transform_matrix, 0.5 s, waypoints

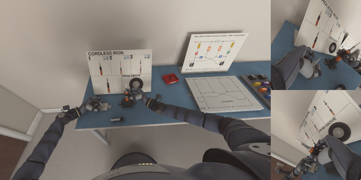R 500 -9 110, 7 100 0, 100 -7 1, 17, tips 16 30 124, 21 61 125, 4 62 125, -12 63 122, -28 59 110. L 493 156 38, -7 -95 -29, -100 8 0, 14, tips 18 -26 106, 17 -67 107, 6 -44 74, -10 -40 66, -21 -39 60. Base. Head -8 53. Camera 124 -11 641, 60 -9 -80, -14 -99 0
right matrix: -0.008 0.997 0.071 0.500 0.001 -0.071 0.998 -0.009 1.000 0.008 -0.001 0.110; gripper: 0.017; thumb: 0.016 0.030 0.124; index: 0.021 0.061 0.125; middle: 0.004 0.062 0.125; ring: -0.012 0.063 0.122; little: -0.028 0.059 0.110
left matrix: -0.026 -0.997 -0.074 0.493 -0.290 0.078 -0.954 0.156 0.957 -0.003 -0.291 0.038; gripper: 0.014; thumb: 0.018 -0.026 0.106; index: 0.017 -0.067 0.107; middle: 0.006 -0.044 0.074; ring: -0.010 -0.040 0.066; little: -0.021 -0.039 0.060
base: 0.000 0.000 0.000
head: -0.142 0.920

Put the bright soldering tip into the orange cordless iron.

right matrix: -0.003 0.998 0.070 0.499 -0.001 -0.070 0.998 -0.012 1.000 0.003 0.001 0.110; gripper: 0.002; thumb: 0.019 0.061 0.110; index: 0.020 0.044 0.118; middle: 0.004 0.051 0.121; ring: -0.012 0.058 0.120; little: -0.027 0.056 0.109
left matrix: -0.022 -0.997 -0.073 0.493 -0.297 0.076 -0.952 0.155 0.955 0.001 -0.298 0.037; thumb: 0.017 -0.025 0.106; index: 0.017 -0.068 0.107; little: -0.022 -0.039 0.060
base: 0.000 0.000 0.001
head: -0.141 0.918
